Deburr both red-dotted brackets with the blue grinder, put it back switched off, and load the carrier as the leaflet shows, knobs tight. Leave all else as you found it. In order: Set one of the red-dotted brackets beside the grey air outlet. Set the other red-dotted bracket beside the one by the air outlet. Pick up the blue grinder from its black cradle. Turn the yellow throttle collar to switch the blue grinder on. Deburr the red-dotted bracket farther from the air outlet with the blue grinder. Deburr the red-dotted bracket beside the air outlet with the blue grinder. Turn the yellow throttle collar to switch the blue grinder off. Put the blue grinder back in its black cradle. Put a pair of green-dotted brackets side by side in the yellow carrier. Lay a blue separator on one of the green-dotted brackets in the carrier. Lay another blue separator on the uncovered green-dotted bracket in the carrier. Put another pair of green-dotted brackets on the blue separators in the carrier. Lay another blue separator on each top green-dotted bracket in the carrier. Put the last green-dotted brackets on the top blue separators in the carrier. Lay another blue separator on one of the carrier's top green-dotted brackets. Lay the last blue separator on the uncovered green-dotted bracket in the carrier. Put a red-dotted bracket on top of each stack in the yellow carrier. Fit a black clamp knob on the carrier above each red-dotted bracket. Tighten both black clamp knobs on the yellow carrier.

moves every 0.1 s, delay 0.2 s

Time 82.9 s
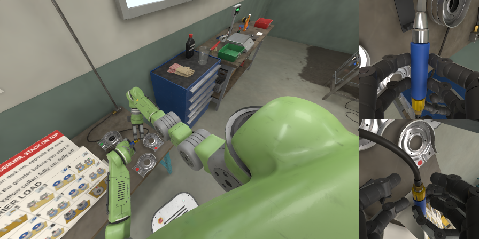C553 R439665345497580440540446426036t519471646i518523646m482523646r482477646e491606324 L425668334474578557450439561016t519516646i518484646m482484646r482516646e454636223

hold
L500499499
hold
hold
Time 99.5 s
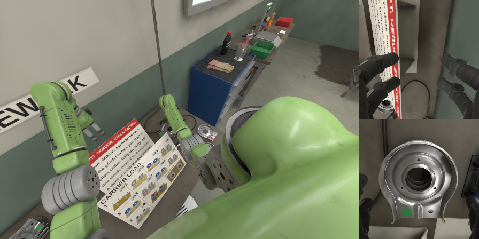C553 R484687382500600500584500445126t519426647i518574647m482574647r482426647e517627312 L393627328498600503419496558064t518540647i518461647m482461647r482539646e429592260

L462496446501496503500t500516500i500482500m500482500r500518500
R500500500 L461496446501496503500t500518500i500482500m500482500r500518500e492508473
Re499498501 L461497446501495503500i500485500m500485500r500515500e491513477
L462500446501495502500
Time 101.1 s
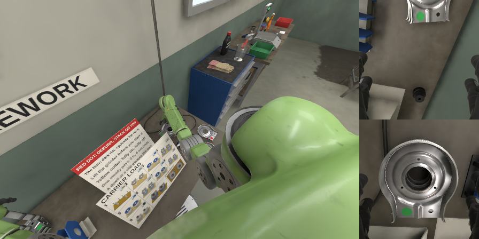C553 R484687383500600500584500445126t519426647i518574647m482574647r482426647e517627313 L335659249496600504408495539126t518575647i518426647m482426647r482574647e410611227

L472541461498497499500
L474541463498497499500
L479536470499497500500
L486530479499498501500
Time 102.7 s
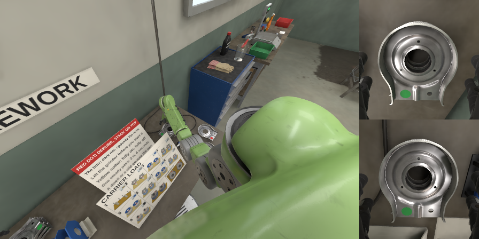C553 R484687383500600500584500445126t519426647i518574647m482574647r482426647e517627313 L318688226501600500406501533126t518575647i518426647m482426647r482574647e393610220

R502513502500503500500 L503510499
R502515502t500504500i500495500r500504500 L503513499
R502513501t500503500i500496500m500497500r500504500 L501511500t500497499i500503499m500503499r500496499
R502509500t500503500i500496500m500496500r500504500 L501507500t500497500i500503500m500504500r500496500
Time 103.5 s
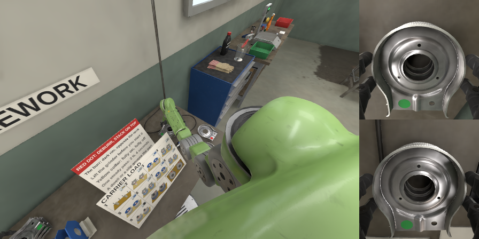C553 R485694384500600500582500443113t519435647i518564647m482566647r482434646e517627314 L318694225501600500406501533114t519565647i518435647m482434647r482565647e392611220

Rt500503501i500493502m500492502r500509502 Lt500498501i500506502m500508502r500493502
Rt500511502i500480503m500478503r500522503 Lt500490502i500519503m500520503r500480503
Rt500519503i500467502m500468502r500532502 Lt500482502i500531502m500531502r500469502
Rt500520502i500467501m500469502r500533502 Lt500480502i500532501m500532501r500467501
Lm500531502r500467501
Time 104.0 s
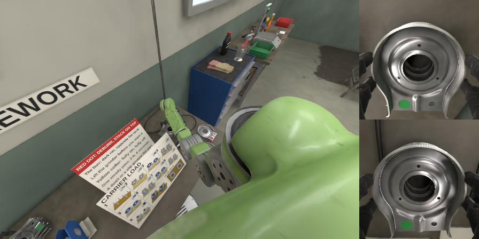C553 R484694384500600500582500443109t519437647i518562647m482564647r482436647e517627313 L318694225501600500406501533110t519563647i518437647m482436647r482563647e392611220

R501500500 Lm500530502
hold
Rt499519502
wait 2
R500483499500503500500 L504483503
R497464497500506500500 L507467508501498501500
R492447494501514501500 L514455518501497502500
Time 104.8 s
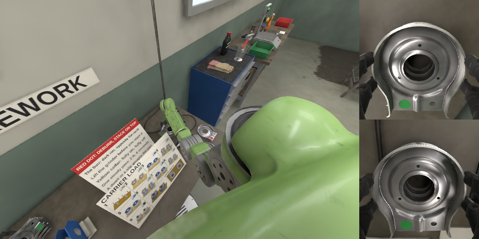C552 R484694383500600500582500443108t519438647i518562647m482563647r482436647e517627313 L318694225501600500406501533109t519562647i518438647m482437647r482563647e393611221

R488440487501523502500 L523451527501495502500
R484438485501527502500 L528450534502494502500
R483439485500528502500 L529451538502494502500
R482442485499528502500 L529453540502494501500
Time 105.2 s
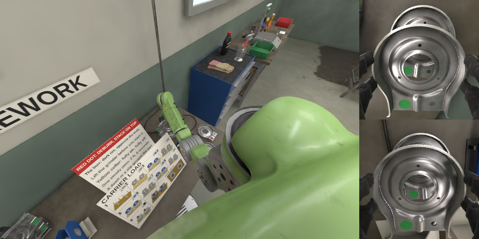C553 R481673380499600502566502425108t519438647i518562647m482563647r482436647e516624311 L325676234497600501404497527109t519562647i518438647m482437647r482563647e405614223

R482444486500527502500 L529453540502494501500
R484449487500525502500 L529453539503494501500
R486454488499522502500 L530452539503493501500
R488456488499521502500 L530451539503493501500
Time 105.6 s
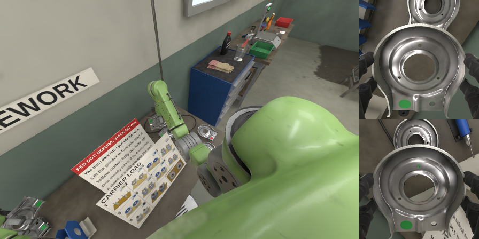C553 R473650374497600504532504405108t519437647i518562647m482563647r482436647e512616311 L336658250493600503402493519109t519562647i518438647m482437647r482563647e414612228

R488457487500522503500 L530452539503494501500
R485459485500527503500 L531453540503494501500
R481463482499532503500 L532455541502493501500
R478474480499535504500 L533461544502493500500
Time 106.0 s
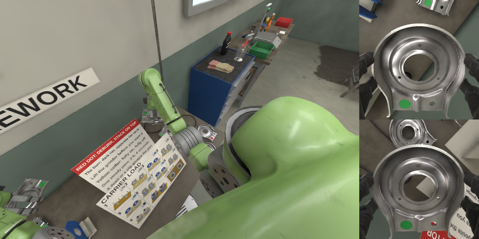C553 R467633369495600505499505400108t519437647i518562647m482563647r482436647e510601308 L348639266490599506401490509109t519562647i518438647m482437647r482563647e420605233

R476485479499537505500 L535469547502492499500
R477495478498538505500 L538479550501492498500
R477498478498539505500 L539487552500492497500
R478501479498538505500 L540494553499492496500
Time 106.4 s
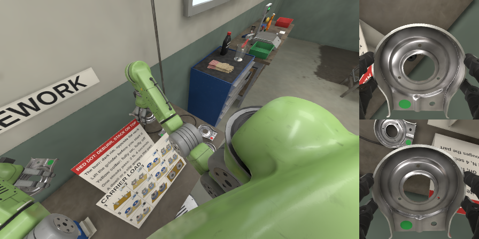C553 R456624361493600507449502414108t519437647i518562647m482563647r482436647e507597305 L361625285489599507401489497109t519563647i518438647m482437647r482563647e424598241

R478501479498536506500 L540498553499491496500
R481500481498531505500 L540500552499491496500
R486499485499525504500 L540499552500491496500
R493499491499515503500 L540499552500492496500
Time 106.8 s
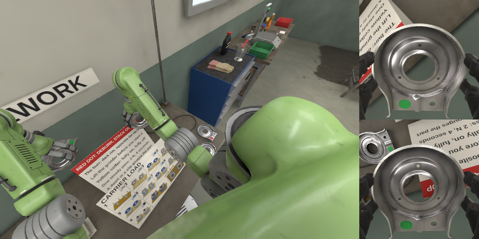C553 R446625352490599509412495452108t519437647i518562647m482563647r482436647e503600301 L377623307493600503401494485109t519563647i518438647m482437647r482563647e427593252

L538499550499492496500
L533499542499493497500
L525498532500495498500
L515498517501497499500
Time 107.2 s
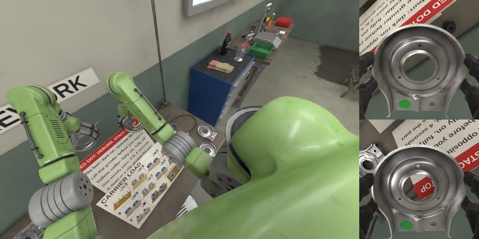C553 R443625349489599509405492469108t519437647i518562647m482563647r482436647e503601300 L393624328499600499404499473109t519562647i518438647m482437647r482563647e429589267

hold
hold
hold
hold
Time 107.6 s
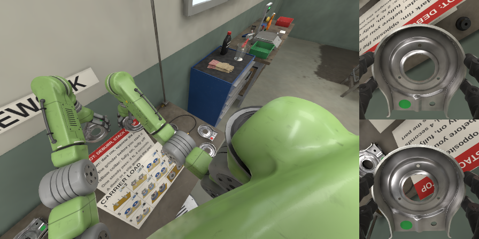C553 R443625349489599509405492469108t519437647i518562647m482563647r482436647e502601300 L398624335500600499405500469109t519563647i518438647m482437647r482563647e429589269

hold
R501498500
Rm501470502r501534502 L501498498t499481502i501530502m501530502r501466501
hold
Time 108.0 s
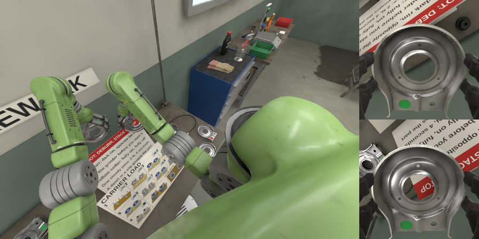C553 R443625349489599509405492469108t519437647i518562647m482563647r482436647e503601300 L398624335500600499405500469109t519563647i518438647m482437647r482563647e429589270

hold
L501498498
Lt499481502i501530502m501530502r501466501
Li501530502m501530502r501466501 B498501502
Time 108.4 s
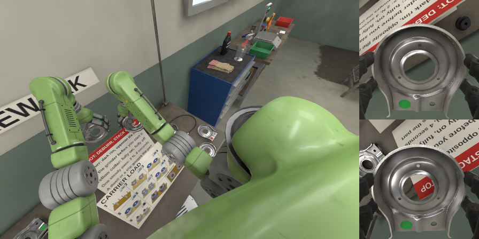C553 R443625349489599509405492469108t519438647i518562647m482563647r482436647e502601300 L398624334500600500405500469109t519563647i518438647m482437647r482563647e429589269

Li501530502m501530502r501466501 B493504507
Li501531502m501530502r501466502 B485509514
R501497495501500500500 Li501531502m501530502r501466502 B476515522
Li501531502m501530502r501467502 B468519529
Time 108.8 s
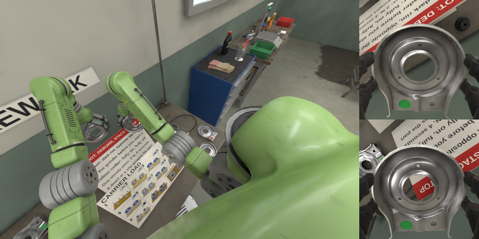C553 R443626349489599509405492469108t519437647i518562647m482563647r482436647e502601297 L398625334500600499405500469109t519563647i518438647m482437647r482563647e429589266

Li501531502m501530502r501467501 B461523536
Li501531502m501530502r501466501 B454527542
Li501531502m501530502r501466501 B448530547
Li501531502m501530502r501467501 B444532551
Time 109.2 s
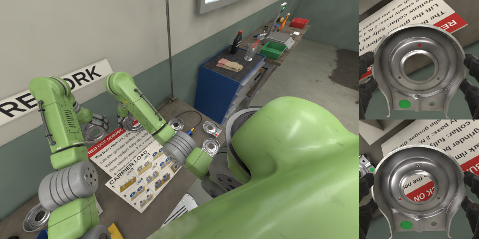C553 R443625348489599509405492469108t519437647i518562647m482563647r482436647e502601295 L398625333500600499405500469109t519563647i518438647m482437647r482563647e429589263

R502498499 Li501531502m501530502r501467501 B441533555
Li501531502m501530502r501467501 B439534557
Li501531502m501530502r501467501 B438535557
Li501531502m501530502r501467501 B438535557
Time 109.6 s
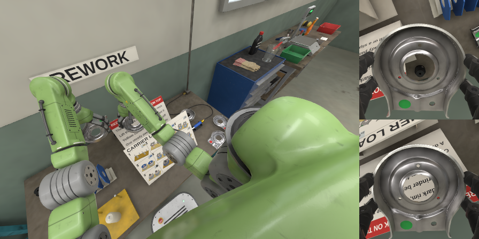C553 R444625349489599509405492469108t519437647i518562647m482563647r482436647e503601299 L398625334500600499405500469109t519563647i518438647m482437647r482563647e430589269

Li501531502m501530502r501467501 B439534556
Li501531502m501530502r501466501 B441533554
Li501531502m501530502r501467501 B445531550
Li501531502m501530502r501467501 B450529546
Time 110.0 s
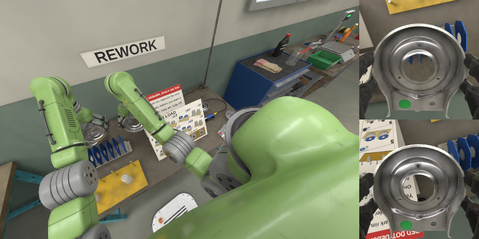C553 R444625349489599510405493469108t519438647i518562647m482563647r482436647e502601297 L398625335500600500405500469109t519563647i518438647m482437647r482563647e430589265

Ri501469501m501469502r501534502 Li501531502m501530502r501467501 B457525540
Li501531502m501530502r501467501 B464522534
Li501531502m501530502r501467501 B471518527
Li501531502m501530502r501467501 B478513520
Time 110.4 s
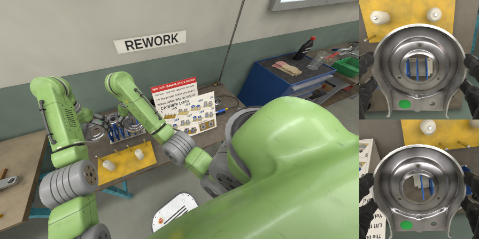C552 R443625350489599510405492469108t519438647i518562647m482563647r482436647e502601300 L398624335500600500405500469109t519563647i518438647m482437647r482563647e429590269

Li501531502m501530502r501467501 B487508512
Li501531502m501530502r501467501
Li501531502m501530502r501467501
Li501531502m501530502r501466501
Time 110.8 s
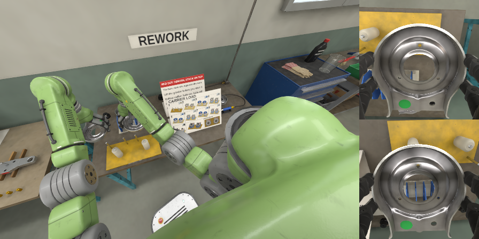C552 R443625350489599510405492469108t519438647i518562647m482563647r482436647e502601302 L398624336500600500405500469109t519563647i518438647m482437647r482563647e429590272

Li501531502m501530502r501466501
Li501531502m501530502r501467501
Li501531502m501530502r501467501
Li501531502m501530502r501467501
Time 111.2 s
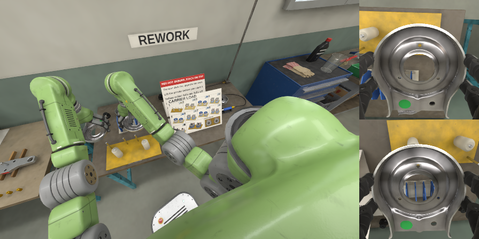C553 R443626349489599509405492469108t519438647i518562647m482563647r482436647e502601299 L398625334500600499405500469109t519563647i518438647m482437647r482563647e429589268

Li501531502m501530502r501466501
Li501531502m501530502r501466501
Ri501469501m501469502r501534502 Li501531502m501530502r501467501
Ri501469501m501469502r501534502 Li501531502m501530502r501467501
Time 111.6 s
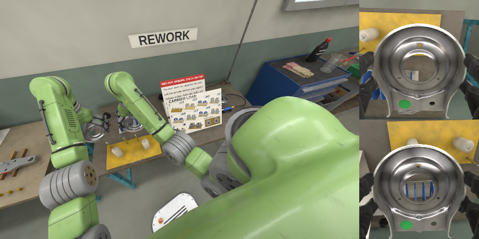C552 R443625349489599510405492469108t519438647i518562647m482563647r482436647e502601301 L398624335500600500405500469109t519563647i518438647m482437647r482563647e429589270

R502506498500500500500i501469501m501469502r501534502 L502506498i501531502m501530502r501467501
R502520497499500499500i501469501m501469502r501534502e500510500 L502519497i501531502m501530502r501467501e501514498
R501534498498500497500i501469501m501469502r501534502e502512499 L502534497i501531502m501530502r501467501e502520496
R501542499498500497500i501469501m501469502r501534502e500505500 L502543498i501531502m501530502r501467501e502525496
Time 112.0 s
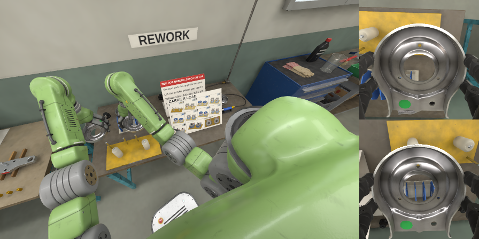C553 R443626349489599509405492469108t519438647i518562647m482563647r482436647e502602300 L398626334500600499405500469109t519563647i518438647m482437647r482563647e429590269

R500547499497500497500i501469501m501469502r501534502e503501498 L502548499i501531502m501530502r501467501e502529496
R501549499497500497500t499518502i501469501m501469502r501534502e503498498 L501549500i501531502m501530502r501467501e502530496
R501550499498500497500i501469501m501469502r501534502 L502551499i501531502m501530502r501467501
R502551499498500497500i501469501m501469502r501534502 L502552498i501531502m501530502r501467501
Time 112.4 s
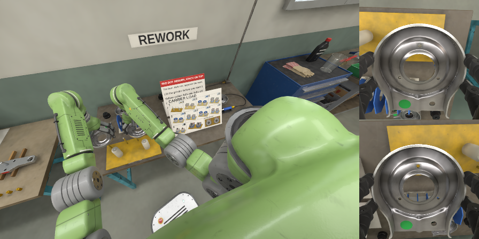C553 R443643349494600505405496469108t519438647i518562647m482563647r482436647e504605299 L398642335500600499405500469109t519563647i518438647m482437647r482563647e430600268

R501546499498500498500i501469501m501469502r501534502 L502547498i501531502m501530502r501467501
R501538499498500498500i501469501m501469502r501534502 L501539499i501531502m501530502r501467501
R501524499i501469501m501469502r501534502 L501524499i501531502m501530502r501467501
R502509499i501469501m501469502r501534502 L501509498i501531502m501530502r501467501
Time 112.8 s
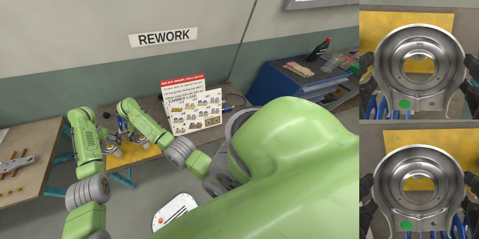C553 R443666349499600500405499469108t519437647i518562647m482563647r482436647e503611300 L398666335500600499405500469109t519563647i518438647m482437647r482563647e432613265

R502500499i501469501m501469502r501534502 Li501531502m501530502r501467501
Ri501469501m501469502r501534502 Li501531502m501530502r501467501
Ri501469501m501469502r501534502 Li501531502m501530502r501467501
Ri501469501m501469502r501534502 L501498499i501531502m501530502r501467501
